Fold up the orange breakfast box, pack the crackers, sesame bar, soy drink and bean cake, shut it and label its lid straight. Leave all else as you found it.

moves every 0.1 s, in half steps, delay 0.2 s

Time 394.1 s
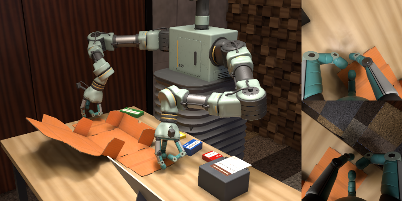C520 R421654639457590500569533564009t500500647i517509608m484510608e432578704 L511654521489590459419467451010t500500646i516491608m483491608e581594516

L429434564522480502500
L421434577524476502500
L416442586524476502500
L416450592524476502500
L417460598526478500500
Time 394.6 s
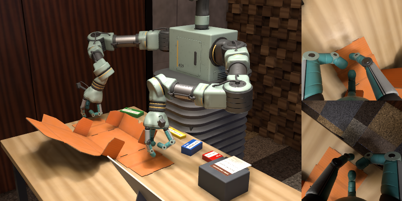C520 R421654639457590500569533564009t500500647i517509608m484510608e432578704 L500645530491594468426473438010t500500646i516491608m483491608e570588517

L419468602527478501500
L419478604527478504500
L422488607529478505500
L426504609534476509500
L432520607538476513500
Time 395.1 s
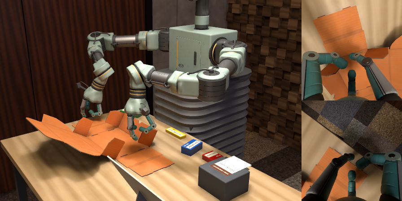C520 R421654639457590500569533564009t500500647i517509608m484510608e432578704 L484639550494599484437484424010t500500646i516491608m483491608e550581523

L447546598545476521500
L462564583548478526500
L481556556538484523500
hold
L498512512
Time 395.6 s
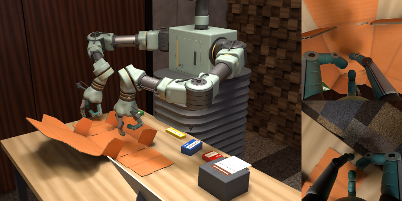C520 R421654640457590500569533564009t500500647i517509608m484510608e432578704 L472646570485598510451501413010t500500646i516491608m483491608e541590528

hold
hold
hold
L502516501
R503500500 L503536502
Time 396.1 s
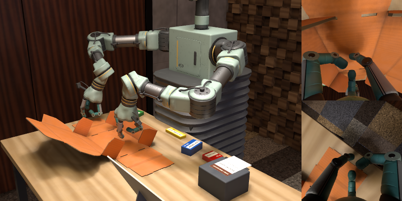C520 R421654639457590500569533564009t500500647i517509608m484510608e432578705 L471649573480597516453504412010t500500646i516491608m483491608e544597528

R505512497502500501500 L503546502
R508524493505500504500 L502546501
R508524493 L503542500
R508518493 L503538500
R510508490 L504530501
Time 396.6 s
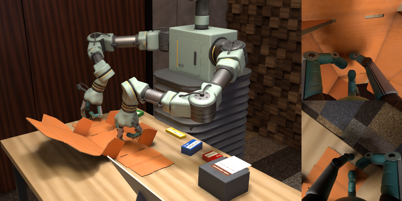C520 R421656639456590501569533565009t500500647i517509608m484510608e432579703 L471656573480597516453504412010t500500646i516491608m483491608e544602529

R514508488 Lt500502502
R515508484500500497500 Lt500505504
R517508482498500496500 Lt500506506
R514506486489500488500 Lt500508506
R511506493479500481500 Lt500509507
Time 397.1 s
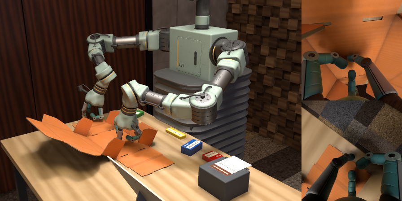C520 R423657637455589502569533565010t500501646i517509608m484510608e432580700 L470657572478596515453503412013t500494642i516491608m483491608e545604530

R506506499470500476500 Lt500510507
R504504501467498474500t500498501 Lt500511508
R504504501466498473500 Lt500513508
R506502499464498471500 Lt500513508
R504498498466498473500t500499501 Lt500514508
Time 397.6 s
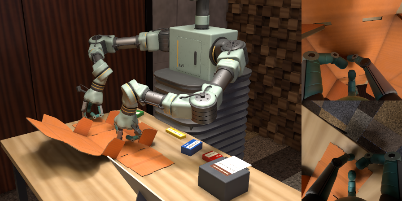C520 R423657636466593488573534559009t500500646i517509608m484510608e433583708 L470657572478596515453503412014t500494643i516491608m483491608e545603530

R505494497469498475500 Lt500515508
R507488495475498483500 Lt500516509
R507482491483498489500t500500501 Lt500517509
R509474489 Lt500518509
R511470486494498495500 Lt500519510
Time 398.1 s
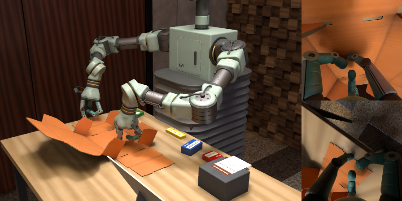C520 R423656637480593470578534552010t500499647i517509608m484510608e437586722 L470657572479596515453504412013t500495644i516491608m483491608e545603530

R514464483494498495500 Lt500520510
R516462480 Lt500520510
R516468480 Lt500521510
R514480483495496496500t500500499 Lt500522510
L506528505
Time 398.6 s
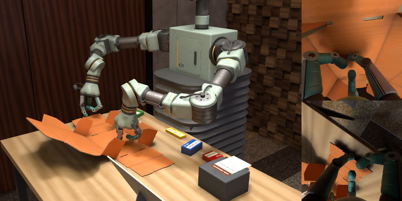C520 R423651637482593467579534551009t500500647i517509608m484510608e438585725 L470657572479596516453504412012t500496644i516491608m483491608e545603530

Lt500523510
R509500492498498499500 Lt500524511
Lt500524511
Rt500500501 Lt500525511
hold
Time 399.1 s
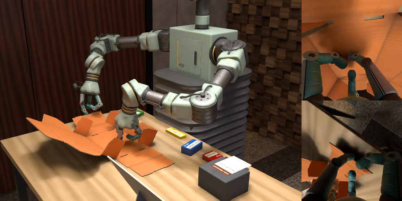C520 R424649635483592465579534551009t500500646i517509608m484510608e438584725 L470656572479596516453504412011t500497645i516491608m483491608e545603530

R509500492 Lt500525511
R513488487497498498500
R518476481495498496500
R521468473494498495500 Lt500526511
R525464469495498493500
R527468466495498493500
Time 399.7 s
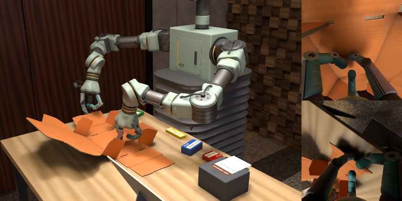C520 R425648635483592464579534550009t500500647i517509608m484510608e438584725 L471656572479596516453504412011t500498645i516491608m483491608e545603530

R529472464495498493500e490488477 Lt500526510
R530476462494498495500 Lt500527510
R531482461494498495500
R532486459494500495500t500500499
R532492459494500495500
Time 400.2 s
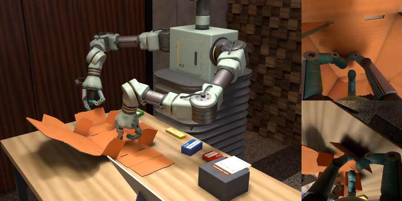C520 R429641630486591461580533549009t500500647i517509608m484510608e436582722 L471656572479596516453504412011t500498645i516491608m483491608e545603530

R532498459494500495500
R532502459494498495500
R531506461494498495500
R530510462494500495500
R527514463494500495500t500500501
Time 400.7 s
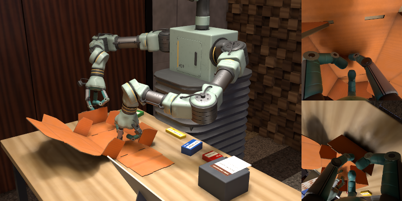C520 R435640622489589457581533548009t500500646i517509608m484510608e435583716 L471656573479596516453504412011t500498645i516491608m483491608e545603530

R523514467
R516510480 Lt500527511
R504500495
R489490514502500501500
R476482530505500504500
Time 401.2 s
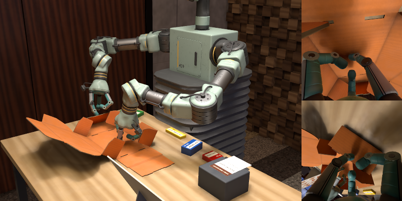C520 R440642615492588454582532547009t500500647i517509608m484510608e434586711 L471656573479596516453504412011t500498645i516491608m483491608e545603530

R466480542508500506500
R462482551509500507500
R459490554512500507500
R458494556512500507500
R458498556511500506500t500500499e510478542
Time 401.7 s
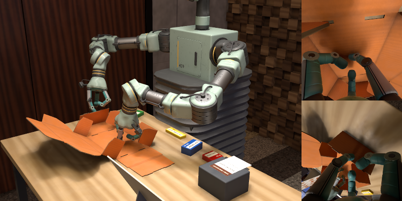C520 R437640620490589456581533548009t500500647i517509608m484510608e435583716 L471656573479596516453504412011t500499645i516491608m483491608e545603530

R455500559508500506500
R447492570
R440486578503500502500
R451486561t500500501
R470490538
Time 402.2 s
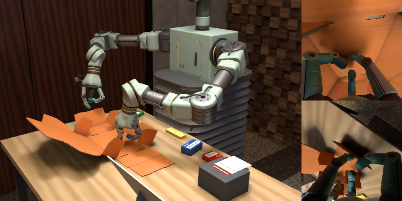C520 R427639632486591462580533550009t500500646i517509608m484510608e437580725 L471656573479596516453504412011t500498645i516491608m483491608e545604530

Lt500527511
hold
hold
hold
hold
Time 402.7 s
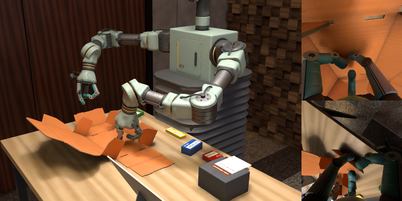C520 R421637641485591462579534551009t500500647i517509608m484510608e440579732 L471656573479596516453504412011t500498645i516491608m483491608e545604530

hold
hold
R501500496
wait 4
R524490473501504493500 L504504501
R545484447500508487500 L503476500497500498500t500528511
R562480422501510483500 L502446491489502491500
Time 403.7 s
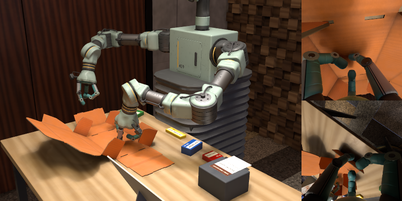C520 R421637640485592462580533550009t500500647i517509608m484510608e440579731 L471656573479596516453504412011t500499645i516491608m483491608e545604530

R569480410505512481500 L503420477478506485500
R572480406508514483500 L516408454468512479500t500503501
R573482405510514485500 L534412428459516478500t500484495
R572486404511514486500 L556436404458520479500t500480494e507422485
R570490402511514486500 L570460390461522482500t500484494
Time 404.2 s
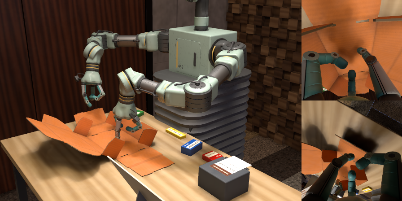C520 R432635625493594466586523545009t500500647i517509608m484510608e435578718 L472645568487599505449498414025t500523655i516491608m483491608e540593529

R569496401513516487500 L579484384466522485500t500489495
R569502401513516487500 L583500382469524491500
R569510401513518487500 L588514386471524495500t500496498
R569518404513518487500 L592524391473526496500
R567530410510518485500 L595534397471526498500
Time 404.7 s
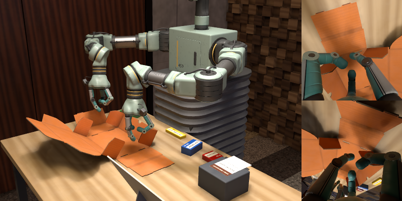C520 R445634606499597474592511537009t500500647i517509608m484510608e431577693 L485640546496598482437484424010t500501647i516491608m483491608e547582524

R563544417507520485500 L596542402471528498500
R555564434501520483500 L599556415467530497500
R546576452495518483500 L594562430464532497500
R531564474493512487500 L570550454471526498500
hold
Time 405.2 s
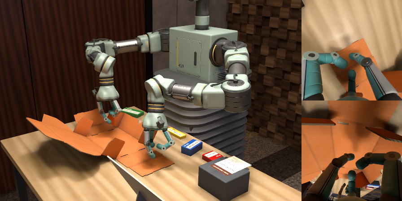C520 R457642590506598479597499525009t500500647i517509608m484510608e434582671 L503648526493593464424472442010t500500647i516491608m483491608e569588517

hold
R502502501498502499500
hold
hold
R502518501
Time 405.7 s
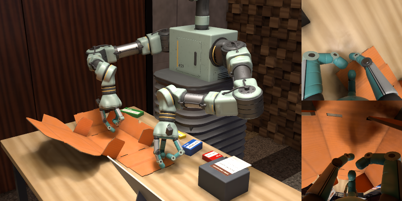C520 R460649587510597476598496521009t500500647i517509608m484510608e436590669 L510653521490589456418467452010t500500647i516491608m483491608e579593516

R502536501 L502500504
R500548503 L499512504
R500546503 L499526504
R500542503 L498528506
R502538501 L498520506
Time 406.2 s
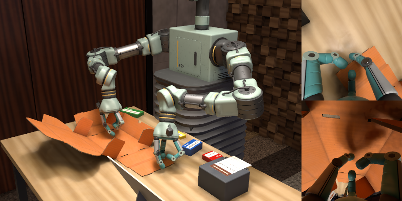C520 R460654587510597476598495521009t500500647i517509608m484510608e436593669 L510654521490589456419467452010t500500647i516491608m483491608e579593516

R505532504t500498501 L494510511
Rt500496502 L490508515503500500500
Rt500494504 L487506520504500501500
Rt500493504 L487506523506500502500
Rt500492506 L491506518514500508500
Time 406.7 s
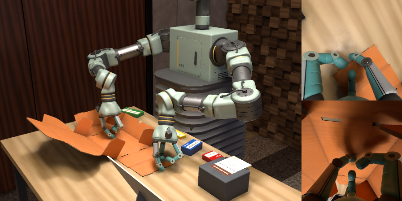C520 R459657586509596475598497521013t500505643i517509608m484510608e437595669 L509657522490589455419466452010t500500646i516491608m483491608e577595517

Rt500491506 L496506512522500515500t500501501
Rt500490507 L501504506531500519500
Rt500489508 L501504506537502524500
R511524506t500488508 L501502506537502527500t500502501
Rt500487508 L501502506537502527500
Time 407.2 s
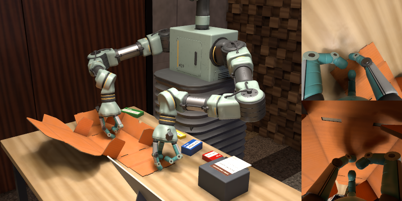C520 R459657586509596475598496521013t500506642i517509608m484510608e437595669 L508657524484592463421466449010t500499646i516491608m483491608e581596517

Rt500487508 L499498507537502527500
Rt500486509 L498494506534502525500t500501501
Rt500486509 L495488509525502520500
Rt500485509 L494480511517502514500
Rt500483510 L490474513
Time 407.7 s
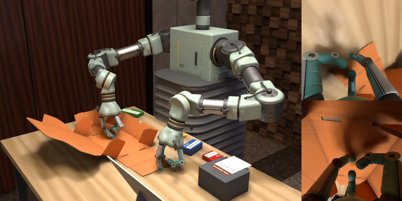C520 R459657586509596475598496521013t500505643i517509608m484510608e437595669 L509657523467594487427466441010t500501647i516491608m483491608e595596517

Rt500481510 L490470515
Rt500480511 L488464518506500505500
Rt500479511 L485462522508500506500t500500501
Rt500478511 L485468522
Lt500500501
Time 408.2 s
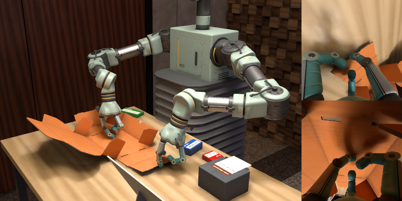C520 R459656587509596475598496521012t500504644i517509608m484510608e437595670 L508652524463593491429466439010t500500647i516491608m483491608e599594517

Rt500478510 Lt500500499
Rt500477510 Lt500501500
Lt500501499
Rt500476510
L493498512
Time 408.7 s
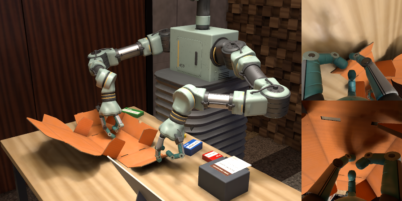C520 R460656587509596475598496521012t500504645i517509608m484510608e437595669 L507649525462592493430466438010t500500647i516491608m483491608e599593517

Rt500475511 L491488518504502501500
L487476523506502502500t500499500
Rt500474511 L484466530508502503500
L480464535506502505500
Rt500474510 L477466538508502506500t500498500
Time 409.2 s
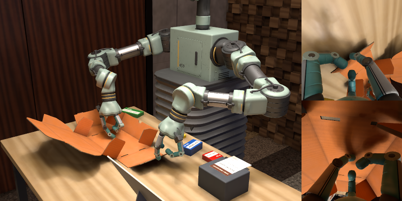C520 R460656587509596475598496521011t500503645i517509608m484510608e437595669 L507647526461592494430466438010t500501647i516491608m483491608e598592516

Rt500473510 L474470538
Rt500472511 L473476540509502505500
L472480542508502503500t500497499
L471486543508500503500
L468490543508500503500
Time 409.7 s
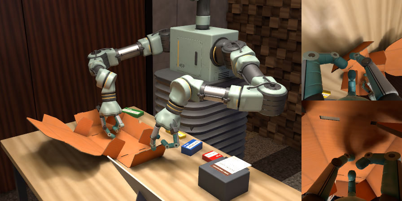C520 R460656587509596475598496521011t500502645i517509608m484510608e437595669 L503641532458591498430466437010t500501648i516491608m483491608e595591516

L468496543508500503500
L469500542506500505500t500498499
L470506540506500505500t500499499
L472510539506500505500
Rt500472511 L478508531
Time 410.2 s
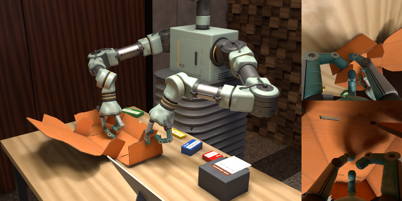C520 R460656587510596475598496521010t500502645i517509608m484510608e437595669 L497639540455590502431467435010t500499647i516491608m483491608e589592516

hold
L500496500
L514490483498502499500t500501500
L525488466495500496500
L533488455492500494500
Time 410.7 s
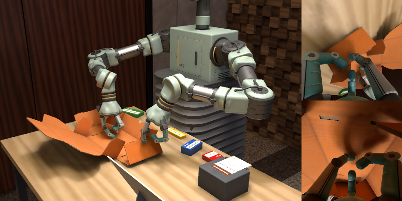C520 R460656587510596475598496521010t500502645i517509608m484510608e437595669 L494640544454589504432467434010t500499646i516491608m483491608e586594516

L538492446489500491500
L540496443489500491500
L542498441491500493500
L545500441492500494500
L553492430
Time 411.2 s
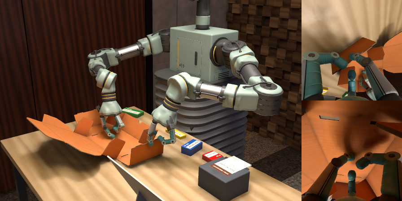C520 R460656587510596475598496521010t500501645i517509608m484510608e437595669 L501639534458591499430467436010t500499646i516491608m483491608e592590516

Rt500472512 L558486424495500496500
L547486438
hold
hold
L502498494
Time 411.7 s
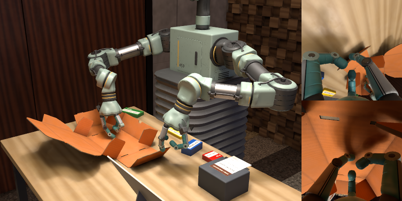C520 R460656587509596475598496521010t500502646i517509608m484510608e437595669 L511638522460592496429466438010t500500646i516491608m483491608e603587516

Rt500471511
Rt500470511
Lt500501501i500500501
Lt500512505i503498511m497498511
Rt500469511 L499498502t500537509i517490531m483490531
Lt500559506i540477538m460477538
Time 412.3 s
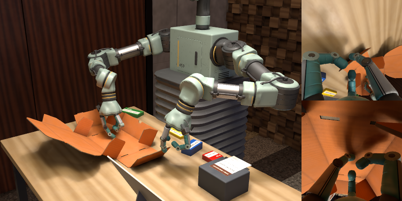C520 R460656587510596475598496521011t500502646i517509608m484510608e437595669 L512637520460592496429466438010t500500646i516491608m483491608e605587517

Lt500564497i549472526m452472526
Li536480510m465479510
Rt500468510 Lt500526492i520488499m480488499
hold
hold
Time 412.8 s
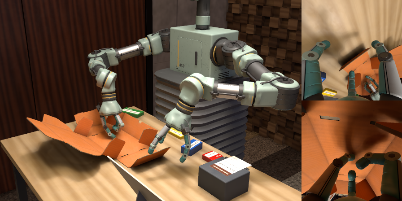C520 R460656587510596475598496521010t500502646i517509608m484510608e437595669 L512637520460592496429466438117t500565653i558466648m442467648e605587517

Rt500471510 L496502505508490503500t500497499i497502499m503502499
Rt500472511 L495506509512480507500t500485500i490506500m510506500
L494508511518472509500t500487500m510506500
Rt500473511 L494506511518468509500t500490500i491506500m510506500
L495506509520468511500t500495500i491505500m509505500
